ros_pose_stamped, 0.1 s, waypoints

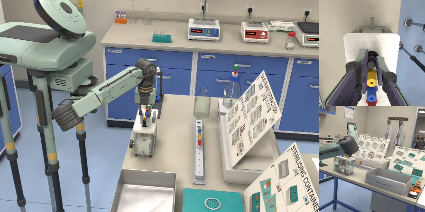R 543 -56 178, 0 0 -100, -98 -21 0, 12. Base. Camera 992 -1361 1026, -25 84 -49, 95 30 3
pose: {position: {x: 0.5431, y: -0.0564, z: 0.1779}, orientation: {x: -0.777, y: 0.629, z: 0.003, w: 0.000}}
gripper: {position: 0.0123}
base: {forward: 0.0000, left: 0.0000, turn_left: 0.000}

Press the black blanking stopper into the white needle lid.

pose: {position: {x: 0.5427, y: -0.0563, z: 0.1666}, orientation: {x: -0.779, y: 0.627, z: -0.001, w: -0.001}}
gripper: {position: 0.0000}
base: {forward: 0.0001, left: -0.0003, turn_left: 0.000}
